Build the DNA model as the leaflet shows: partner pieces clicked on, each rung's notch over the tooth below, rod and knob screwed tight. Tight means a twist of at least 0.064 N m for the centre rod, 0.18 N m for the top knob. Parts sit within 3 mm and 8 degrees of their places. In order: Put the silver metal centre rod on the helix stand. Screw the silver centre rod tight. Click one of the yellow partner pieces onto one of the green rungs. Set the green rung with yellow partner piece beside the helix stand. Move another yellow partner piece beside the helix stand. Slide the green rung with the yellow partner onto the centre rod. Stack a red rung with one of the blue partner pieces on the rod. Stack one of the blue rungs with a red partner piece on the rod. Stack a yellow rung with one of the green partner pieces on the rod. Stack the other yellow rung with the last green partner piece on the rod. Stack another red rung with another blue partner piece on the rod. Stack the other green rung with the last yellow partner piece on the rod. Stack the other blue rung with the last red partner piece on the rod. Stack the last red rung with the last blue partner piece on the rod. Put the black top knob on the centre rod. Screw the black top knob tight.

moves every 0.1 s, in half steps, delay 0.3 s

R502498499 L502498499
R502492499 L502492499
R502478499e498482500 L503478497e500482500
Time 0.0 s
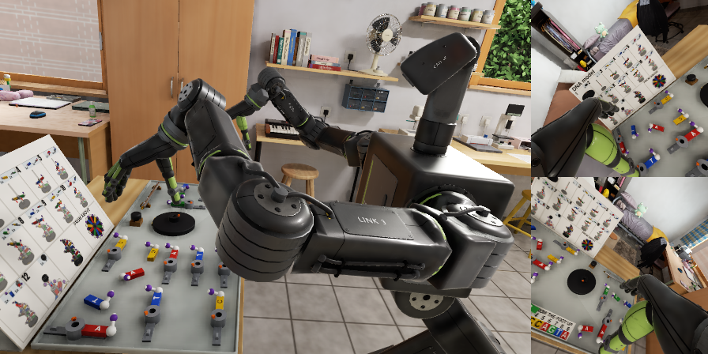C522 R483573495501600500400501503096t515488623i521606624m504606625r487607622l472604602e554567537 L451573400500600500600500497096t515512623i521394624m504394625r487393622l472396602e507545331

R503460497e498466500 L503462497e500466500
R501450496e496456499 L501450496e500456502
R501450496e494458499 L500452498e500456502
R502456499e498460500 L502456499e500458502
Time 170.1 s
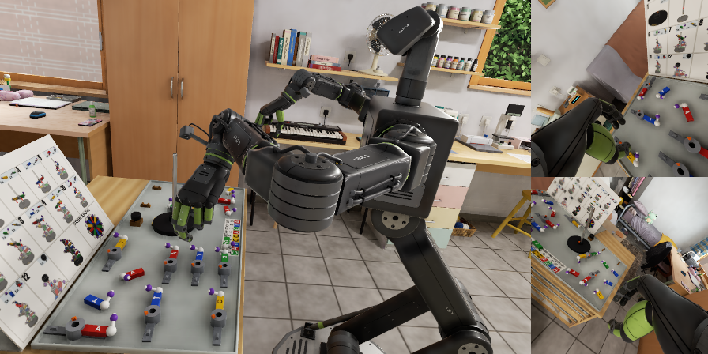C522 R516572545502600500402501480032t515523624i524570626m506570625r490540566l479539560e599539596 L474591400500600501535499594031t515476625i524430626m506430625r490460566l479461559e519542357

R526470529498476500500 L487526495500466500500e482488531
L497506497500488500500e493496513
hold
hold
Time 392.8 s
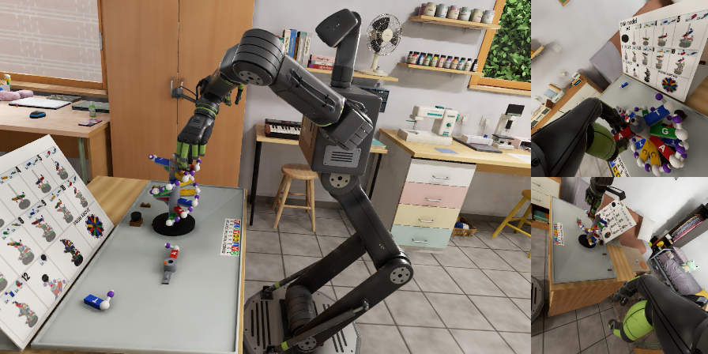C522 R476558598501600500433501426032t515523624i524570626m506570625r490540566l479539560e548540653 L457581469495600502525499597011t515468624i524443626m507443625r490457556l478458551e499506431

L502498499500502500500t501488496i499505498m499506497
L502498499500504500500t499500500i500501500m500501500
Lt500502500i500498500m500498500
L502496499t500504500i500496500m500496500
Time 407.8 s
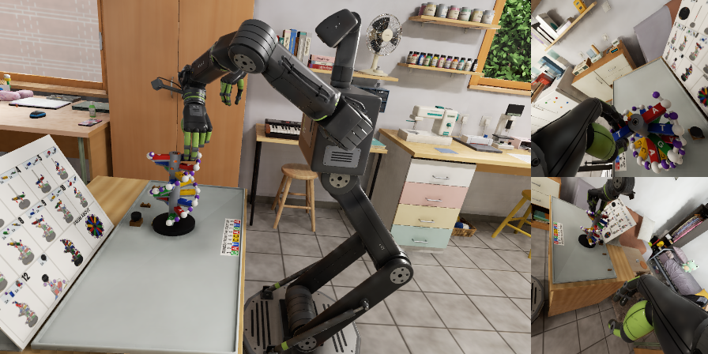C522 R476558598501600500433501426032t515523624i524570626m506570625r490540566l479539560e548540653 L457575476496600499467499594021t514470624i523434625m506434624r490457556l478458551e496501447

L445476490500560500500m501499500r500500504l500500503e506496491
L434484490500568500500l500500502e504502483
L433488490500574500500r500500502e504504474
L433490490502580500500e507506465
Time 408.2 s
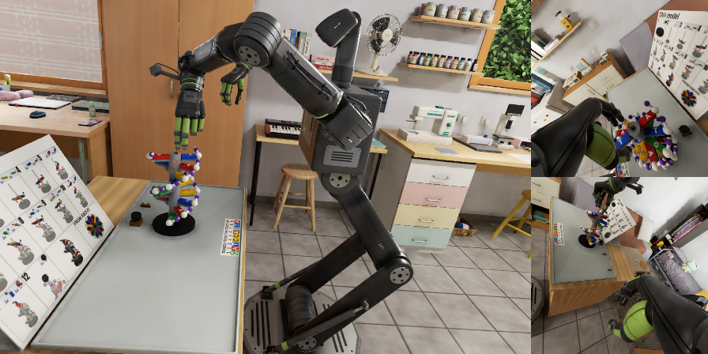C522 R476558598501600500433501426032t515523624i524570626m506570625r490540566l479539560e548540653 L450566475496600500490499599045t515484624i524423626m506424625r490459563l479461557e498497447

L433492490502586500500r500501501l500500501e509512455
L433492490500590502500r500501501e509518449
L433496490500594502500e508528444
L433500490501596502500e504538443
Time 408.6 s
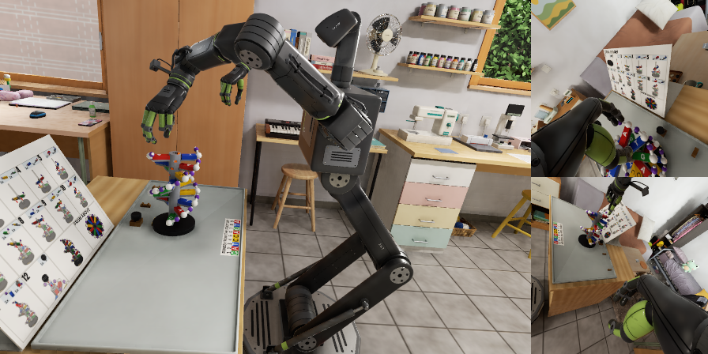C522 R476558598501600500433501426032t515523624i524570626m506570625r490540566l479539560e548540653 L435564473498600503546498589046t515484624i524423626m507423625r490459565l478461559e500498442

L437510489501592502500e500546449
L443518488501588502500
L457532489501584502500
L474544489501580504500
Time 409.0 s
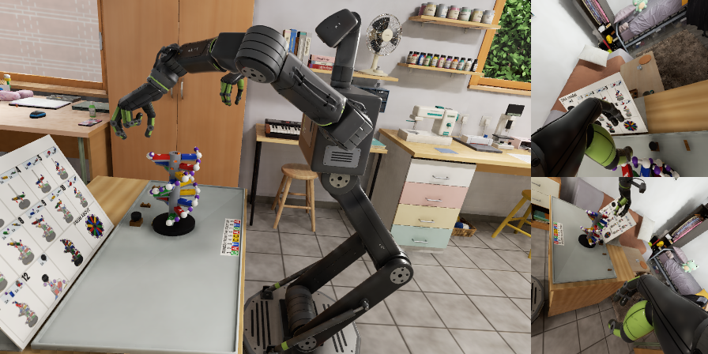C522 R476558598501600500433501426032t515523624i524570626m506570625r490540566l479539560e548540653 L420564471500600503593499537046t515484624i524423626m507423625r490460566l478460559e501504430

L486552490501578504500
L500558492501580502500
L512562493500582502500e487600485
L520564493500582502500
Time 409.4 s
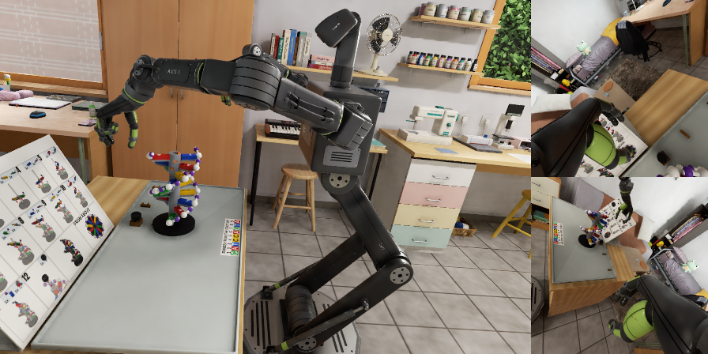C522 R476558598501600500433501426032t515523624i524570626m506570625r490540566l479539560e548540653 L412570470501600502598500482046t515484624i524423626m507423625r490460566l478460559e499518422

L527566492501582502500
L530564495501580502500
L530564495500574502500
L529564499500566502500
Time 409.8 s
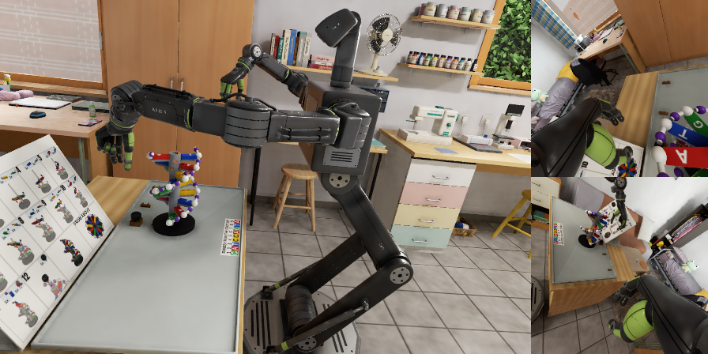C522 R476558598501600500433501426032t515523624i524570626m506570625r490540566l479539560e548540653 L414585468501600501565500424046t515484624i524423626m507423625r490460566l478460559e496537419

L527564498500556502500
L523560498500536500500
L518554500500518500500
L510542502e496514509
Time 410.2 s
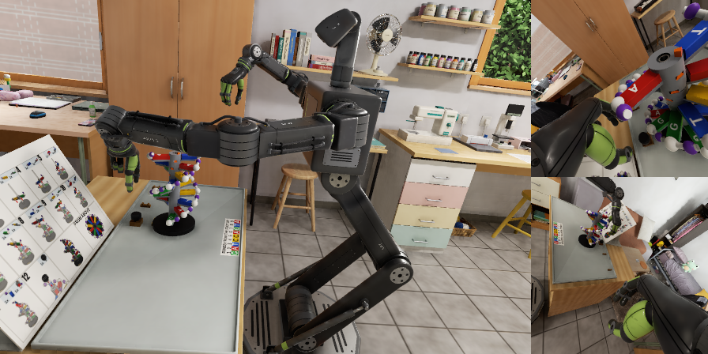C522 R476558598501600500433501426032t515523624i524570626m506570625r490540566l479539560e548540653 L420600467500600501517501401046t515484624i524423626m507423625r490460566l478460559e493549424

L501530504
L497516503
L497510503
hold
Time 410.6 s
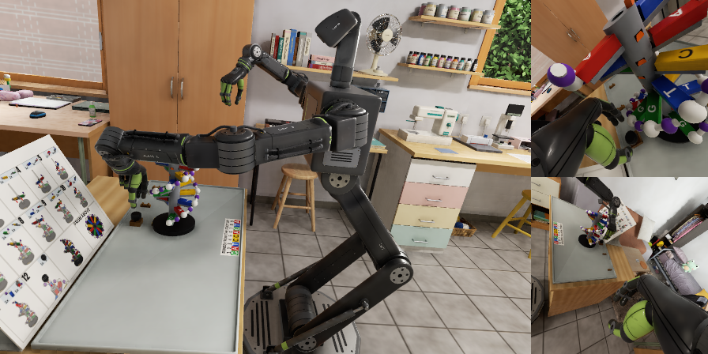C522 R476558598501600500433501426032t515523624i524570626m506570625r490540566l479539560e548540653 L422611468500600501504501400046t515484624i524423626m507423625r490460566l478460559e492555428

hold
L503498497
hold
L502502499
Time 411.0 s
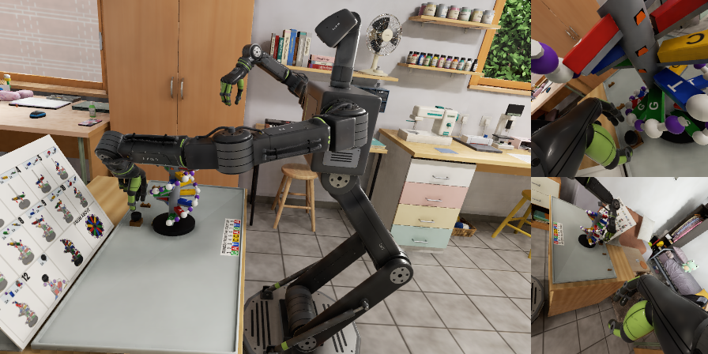C522 R476558598501600500433501426032t515523624i524570626m506570625r490540566l479539560e548540653 L421614469500600501504501400046t515484624i524423626m507423625r490460566l478460559e491556430

L500516498
L500530498
L500536500498500501500
L502534500
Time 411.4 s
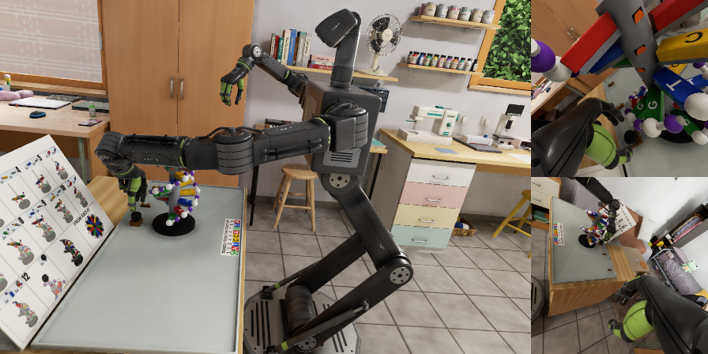C522 R476558598501600500433501426032t515523624i524570626m506570625r490540566l479539560e548540653 L421614469500600501504501400046t515484624i524423626m507423625r490460566l478460559e491556430

L502524499500500500500
L503514497
hold
L502500499
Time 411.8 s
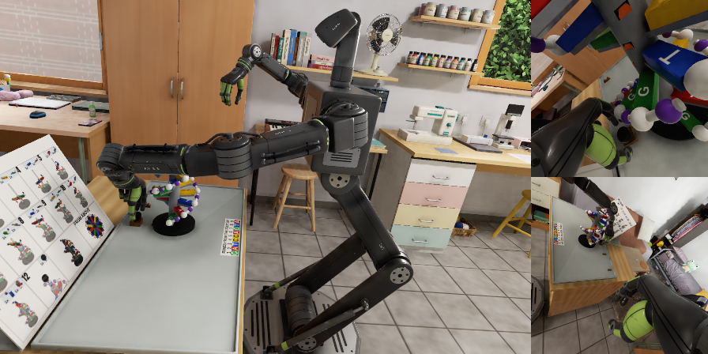C522 R476558598501600500433501426032t515523624i524570626m506570625r490540566l479539560e548540653 L421622469499600500504500400046t515484624i524423626m507423625r490460566l478460559e490560433

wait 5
L502496499
hold
hold
hold
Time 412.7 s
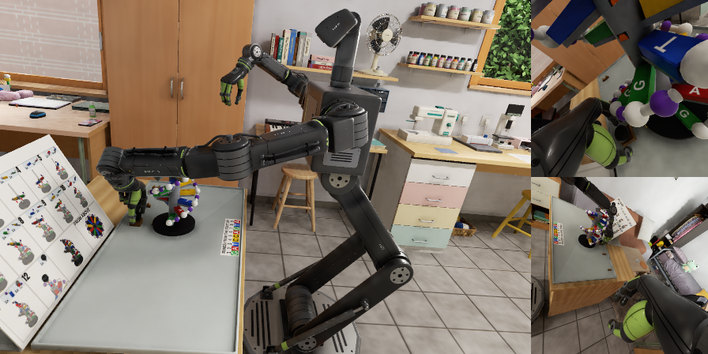C522 R476558598501600500433501426032t515523624i524570626m506570625r490540566l479539560e548540653 L421624469500600500504500400046t515484624i524423626m507423625r490460566l478460559e490561434

Lt500495500i500506499m500505500
hold
Li500506500m500505500
Lt500497500i500504500m500505500
Lt500497500i500504500m500505500
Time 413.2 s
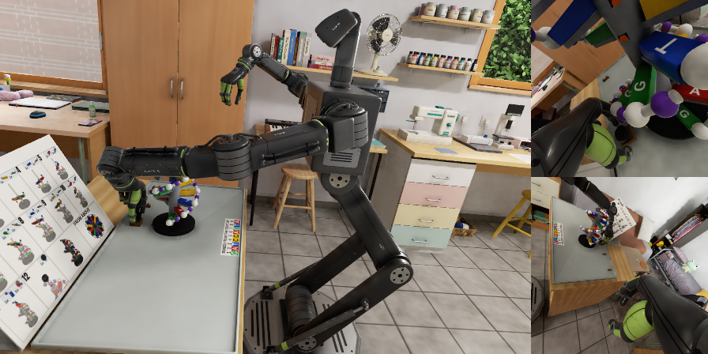C522 R476558598501600500433501426032t515523624i524570626m506570625r490540566l479539560e548540653 L421623469500600500504500400041t515482624i524426625m507425625r490460566l478460559e490561433

Lt500497500i500505500m500505500
Lt500497500i500504500m499500500
Lt500497500i500504500m500499500
Lt500497500i501500500
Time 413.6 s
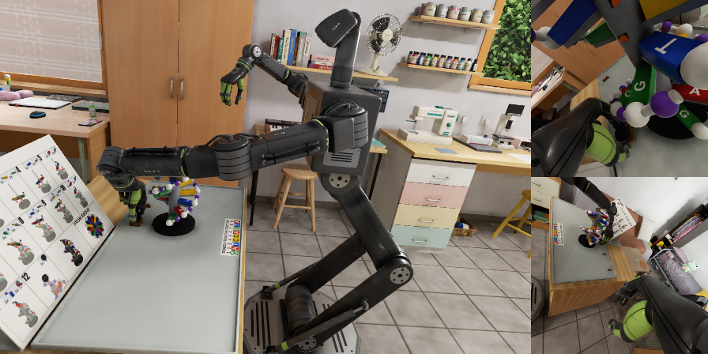C522 R476558598501600500433501426032t515523624i524570626m506570625r490540566l479539560e548540653 L421623469500600500504500400031t515477624i524432625m507431625r490460566l478460559e490561433

Lt500496500i500499500
hold
Lt500499500
Lt500498499i499504499m500503499
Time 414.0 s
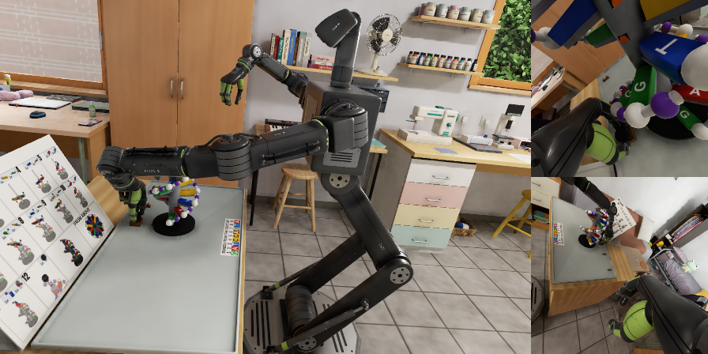C522 R476558598501600500433501426032t515523624i524570626m506570625r490540566l479539560e548540653 L421623469500600500504500400027t515474624i524434626m506431625r490460566l478460559e490561433

Lt500494499i499506499m500505499r500500497l501500498
Lt500491498i499506498
Li500505499r500500497l501500497
L502498499t501490498i500506499m500504499r500500497
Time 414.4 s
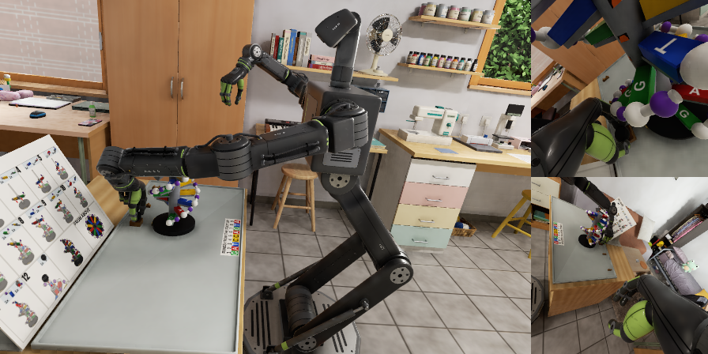C522 R476558598501600500433501426032t515523624i524570626m506570625r490540566l479539560e548540653 L421623469500600500504500400026t515473624i524434625m507431625r490460566l478460559e490561433

L502486499500496500500m499505498l501500498
L505466497500492500500r500500497l500500498
L511448482500478502500l500500498
L518440461500460502500r500499497l500500498e545464410
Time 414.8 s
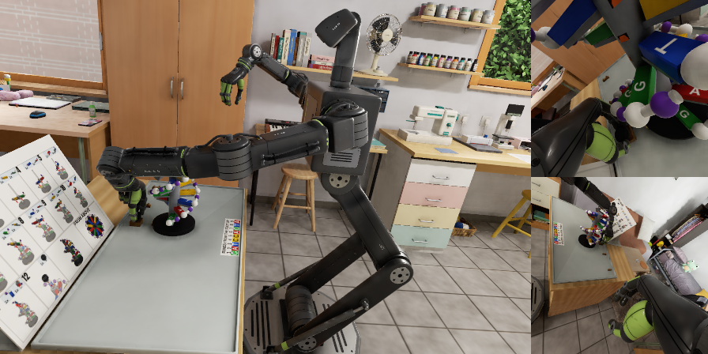C522 R476558598501600500433501426032t515523624i524570626m506570625r490540566l479539560e548540653 L421623469500600500505500400024t515472624i524435625m507432625r490460562l479460556e490561433

L528440445502444500500t501489497i499506498l500499498e562458398
L534442438502434500500t501488497m500505499r500499498l500499498e569456404
L534444438502428500500t502487496i499507498m500506498l500499498e572454417
L533446440502422499500r499499499
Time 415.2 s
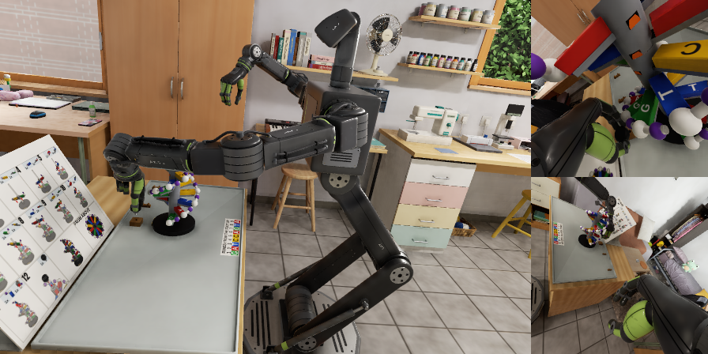C522 R476558598501600500433501426032t515523624i524570626m506570625r490540566l479539560e548540653 L424612463499600499527499404023t515472624i524435626m506433625r491460558l479460554e496555421

L532446446502420499500l500499499
L532444454502420500500t501487497i498507498r499499499
L533442465500422498500
L532440479500422498500e529478484
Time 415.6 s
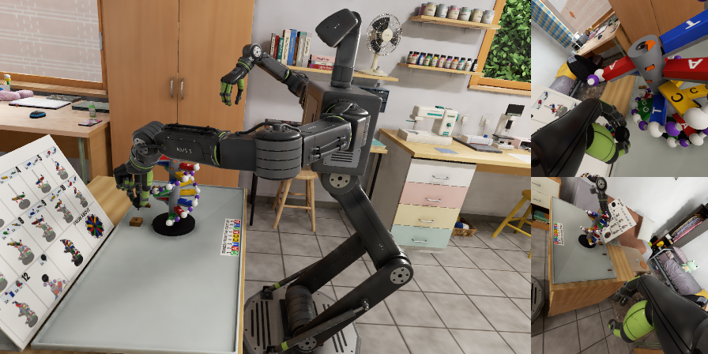C522 R476558598501600500433501426032t515523624i524570626m506570625r490540566l479539560e548540653 L431601450499600500574500433023t515472624i524436625m506433625r490459557l478459551e513545401

L531436493500420498500e507484498
L529432515500416498500
L528432538500412500500
L523436555498410500500e424454557
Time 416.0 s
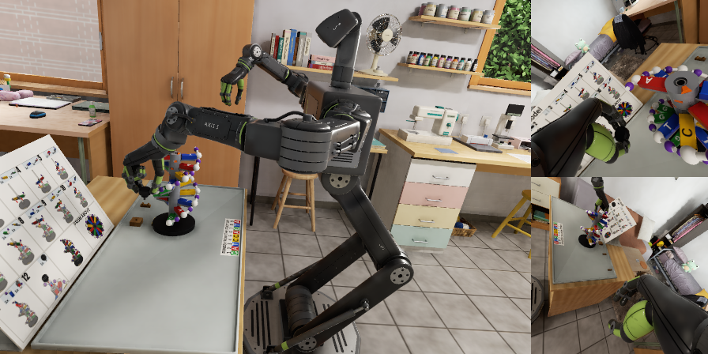C522 R476558598501600500433501426032t515523624i524570626m506570625r490540566l479539560e548540653 L437590444499600500598501479023t515472624i523435625m506433625r490458556l478458551e523538395

L519442564499410498500e410440583
L518446568499414496500e412438598
L520448571499418496500e426426607
L520454569499424498500e445416612
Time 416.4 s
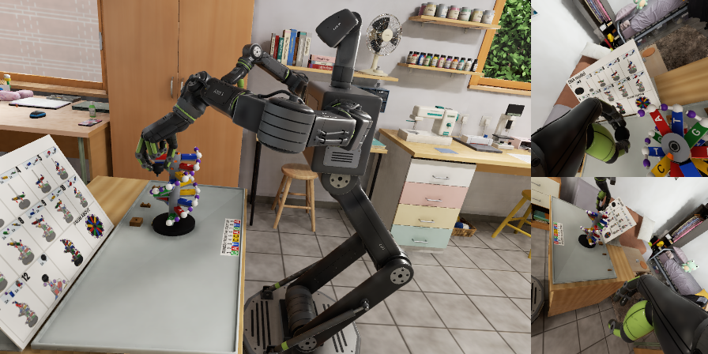C522 R476558598501600500433501426032t515523624i524570626m506570625r490540566l479539560e548540653 L443574452498600501586501550023t515472624i523435625m506433625r490458556l478458551e515531401

L520460563499430498500e465418609
L516480545499440498500e477438591
L508498525500452498500e487458569
L504508509502470499500e496476540
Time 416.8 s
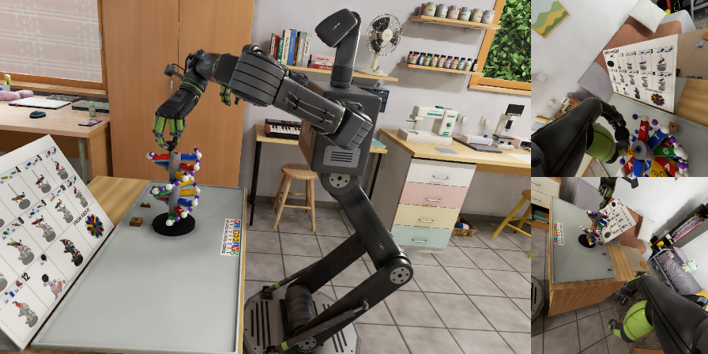C522 R476558598501600500433501426032t515523624i524570626m506570625r490540566l479539560e548540653 L447564467499600501543500590023t515472624i523435625m506433625r490458556l478458551e500515422

L502510500e499488520
hold
L502500499
hold
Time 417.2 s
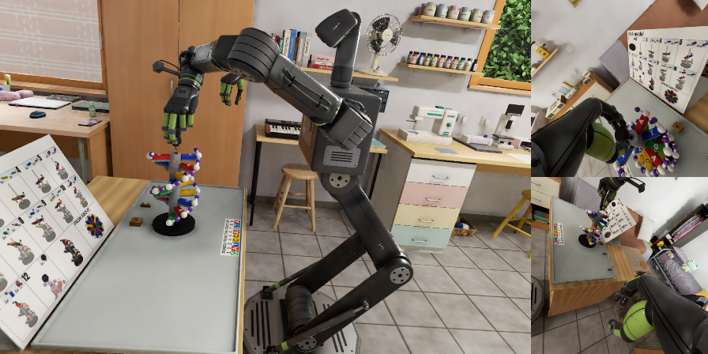C522 R476558598501600500433501426032t515523624i524570626m506570625r490540566l479539560e548540653 L448564472500600501513499599023t515472624i523435625m506433625r490458556l478458551e497505437

hold
hold
L502502499
L502506500498500501500e500494510
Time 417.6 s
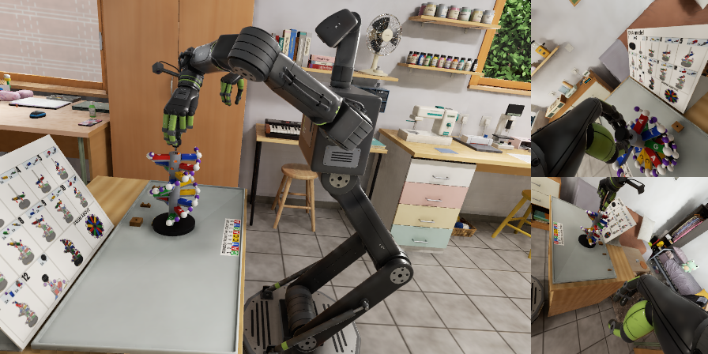C522 R476558598501600500433501426032t515523624i524570626m506570625r490540566l479539560e548540653 L448565472500600501514499599023t515472624i523435625m506433625r490458556l478458551e497505438

L502508500e501488515
L502506500e501490511
L502506499e501496506
L503508497e500500502
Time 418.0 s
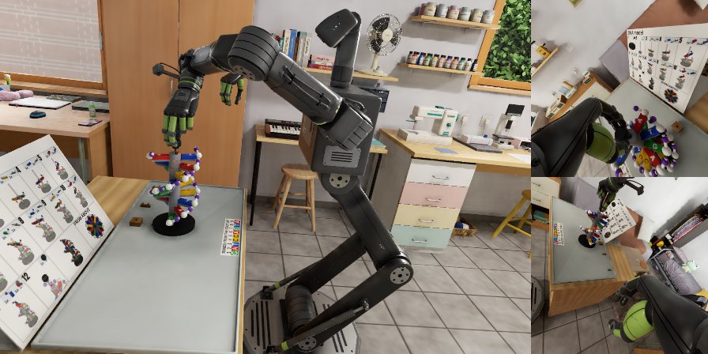C522 R476558598501600500433501426032t515523624i524570626m506570625r490540566l479539560e548540653 L448566473500600500514500599023t515472624i523435625m506433625r490458556l478458551e497504438

L503508497
L503510497
L502508499
L502498499
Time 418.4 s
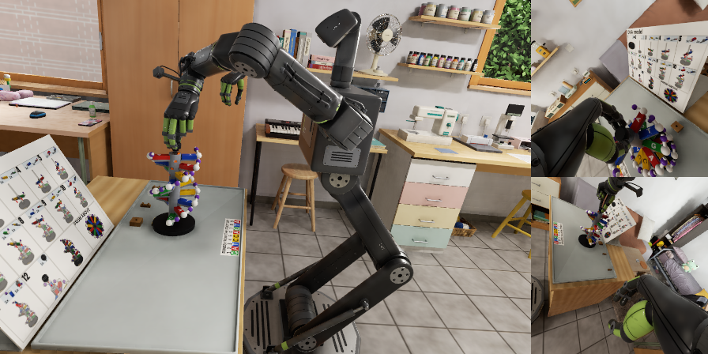C522 R476558598501600500433501426032t515523624i524570626m506570625r490540566l479539560e548540653 L448568473499600500514500599023t515472624i523435625m506433625r490458556l478458551e497503440

hold
Lt500487496i499508498r500499499
hold
hold
hold
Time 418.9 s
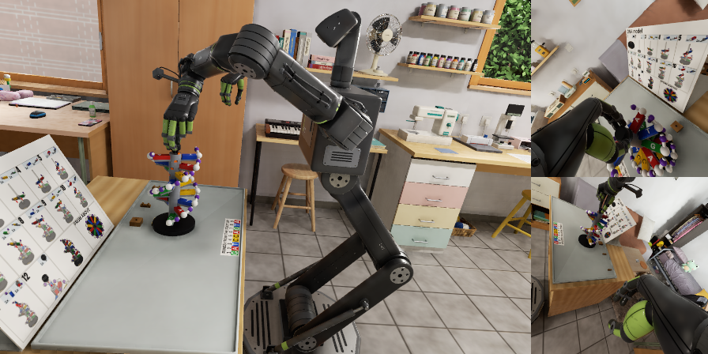C522 R476558598501600500433501426032t515523624i524570626m506570625r490540566l479539560e548540653 L448568473500600500514500599023t515471624i524435625m506432625r490458556l478458551e497503440

L505498497500546498500
L507498498502592499500t500485495i499510497m500508497
L509498496502608500500t500484495e545498416
L507498496502610500500e550508414
L507498498500610500500
L507498498500610502500
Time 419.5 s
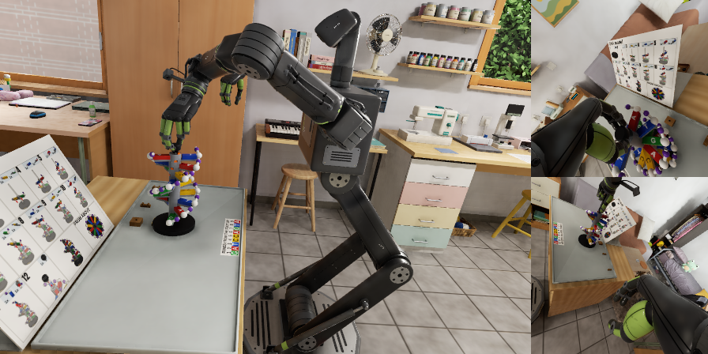C522 R475558598501600500433501426032t515523624i524570626m506570625r490540566l479539560e548540653 L448568473500600501546499589023t515471624i524435625m506432625r490457556l478458551e500503432

L505498497501606502500e553542420
L505498497502600500500
L505498495502592500500
L503498495502586500500
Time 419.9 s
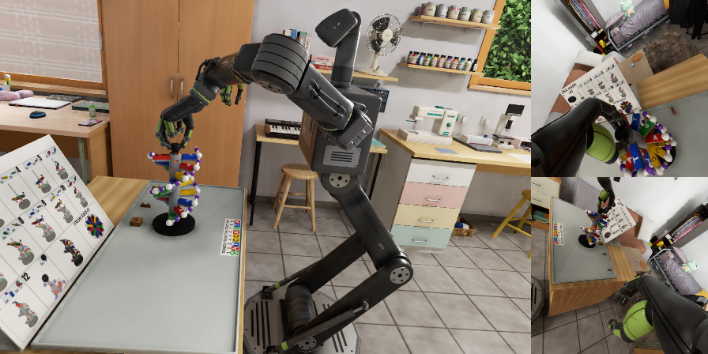C522 R476558598501600500433501426032t515523624i524570626m506570625r490540566l479539560e548540653 L449568473500600500597500525022t515471623i525435625m506432625r490457556l478458551e511508413

L503498497502582500500
L503498497502580500500
L501498496502580500500
L501498496502584500500
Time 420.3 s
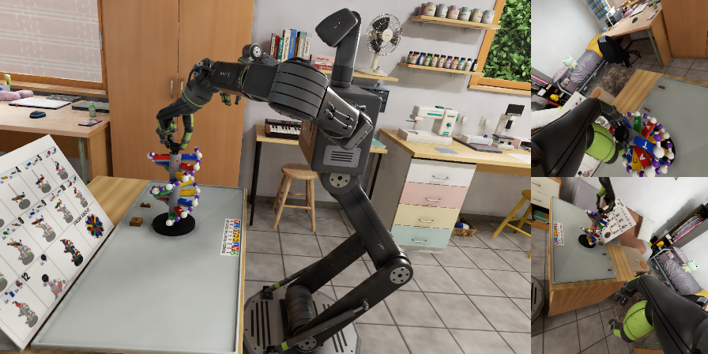C522 R476558598501600500433501426032t515523624i524570626m506570625r490540566l479539560e548540653 L449568473500600500590500456022t514471623i524435625m506432625r490457556l478458551e519517402

L501498496500590500500t502484495i498510497m500509497
L501498496500596500500
L501498496502602500500e438518553
L500498498502606500500
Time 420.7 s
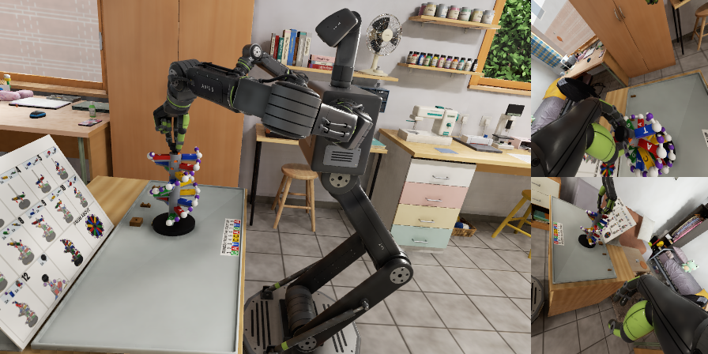C522 R476558598501600500433501426032t515523624i524570626m506570625r490540566l479539560e548540653 L449568472500600500548500412022t514471623i524435625m506432625r490457556l478458551e515526402

L500498498500610502500e430502584
L500498498500608502500
L502498500500588500500
L502498500498570500500
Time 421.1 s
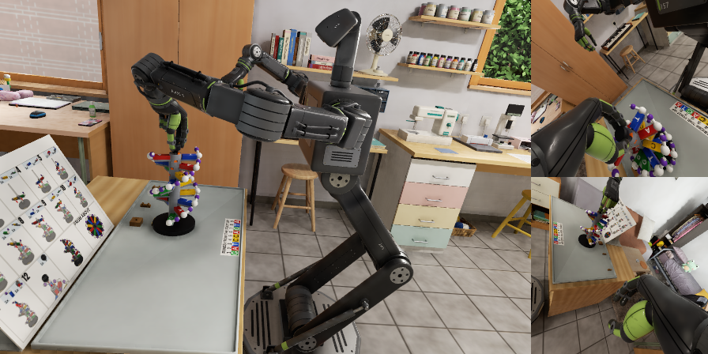C522 R476558598501600500433501426032t515523624i524570626m506570625r490540566l479539560e548540653 L449568471500600501474501403022t515471623i524435625m506432625r490457556l478458551e502530412

L502500500498562501500e475478558
L502500499498550501500e486458548
L502498499498526501500
hold
